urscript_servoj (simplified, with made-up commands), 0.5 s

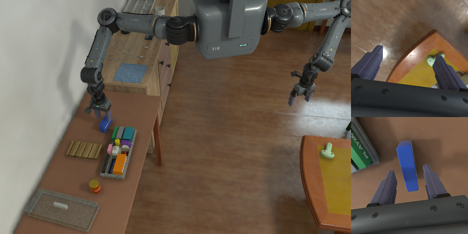R joints 87 123 -117 101 -61 -4 -85, 96 -659 749, 0 0 -100, -47 -88 0, 51. L joints 64 97 -106 137 -56 -27 129, 187 399 745, 0 0 -100, -14 99 0, 94. Torso joints 580. Base. Camera 1265 -461 1974, -66 11 -74, 18 98 -2
right: servoj([1.5263, 2.1500, -2.0444, 1.7588, -1.0649, -0.0666, -1.4906])
right: rq_move(118)
left: servoj([1.1102, 1.6935, -1.8498, 2.3832, -0.9754, -0.4645, 2.2497])
left: rq_move(0)
set_torso([0.580])
set_base([0.000, 0.000, 0.0000])

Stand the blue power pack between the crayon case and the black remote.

right: servoj([1.5323, 2.1363, -2.0891, 1.7454, -1.0249, -0.0700, -1.4920])
right: rq_move(194)
set_base([0.000, 0.000, 0.0004])
